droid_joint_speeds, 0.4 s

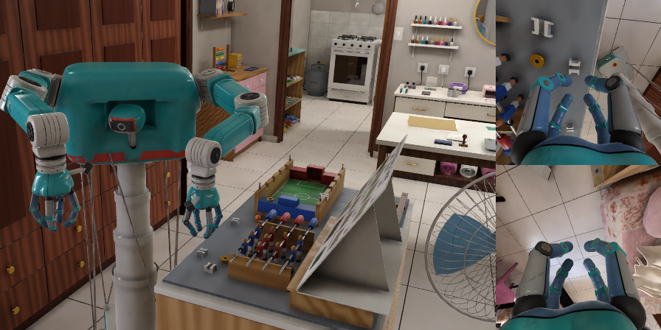R joints 97 27 -98 30 116 -87 31, 634 -221 164, -1 0 -100, 98 -21 -1, 27, tips 0 -20 123, 21 0 123, 0 20 123, -21 0 123. L joints 85 29 -83 61 -86 80 -32, 566 127 71, -1 0 -100, 17 -98 -1, 30, tips 0 22 123, 21 0 123, 0 -21 123, -21 0 123. Torso joints 493. Base. Camera 1730 -147 675, -89 30 -33, 30 95 4

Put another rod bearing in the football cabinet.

[0.00, 0.00, 0.00, -0.01, 0.00, 0.00, 0.00, 0.78, 0.000, 0.000, 0.000, 0.000, 0.000, 0.000, 0.000, 0.000, 0.000, 0.000, 0.000, 0.000, -0.02, -0.07, -0.02, -0.13, 0.00, -0.02, 0.61, 0.76, 0.000, 0.000, 0.000, 0.000, 0.000, 0.000, 0.000, 0.000, 0.000, 0.000, 0.000, 0.000, 0.000, 0.000, 0.000, 0.000]
